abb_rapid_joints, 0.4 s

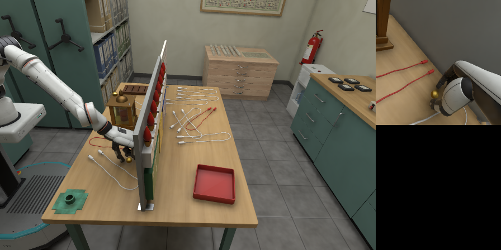R joints 24 43 79 30 36 -79, 774 -230 22, 2 -8 -100, 97 25 0, 22, tips 21 36 177, 22 96 178, 9 62 105, -14 58 94, -31 56 84. Torso joints 471. Base. Camera 993 -990 753, 5 82 -57, 100 -2 6
MoveAbsJ [24.2,43.4,78.9,29.9,35.8,-79.0], vmax, fine, tool0;
g_MoveTo 21.7;
Set_thumb [21.4,36.3,176.9];
Set_index [21.6,96.3,178.1];
Set_middle [9.1,62.1,105.3];
Set_ring [-13.9,57.6,93.5];
Set_little [-30.6,55.6,84.3];
Set_torso [470.6];
Set_base [0.0,0.0,0.0];

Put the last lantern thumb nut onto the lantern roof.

MoveAbsJ [24.1,43.5,79.0,29.8,35.6,-78.9], vmax, fine, tool0;
g_MoveTo 0.0;
Set_thumb [21.8,47.0,175.5];
Set_index [21.8,87.3,177.8];
Set_middle [9.1,61.9,103.7];
Set_ring [-13.9,57.6,93.1];
Set_little [-30.0,55.8,83.8];
Set_base [0.1,0.1,0.0];
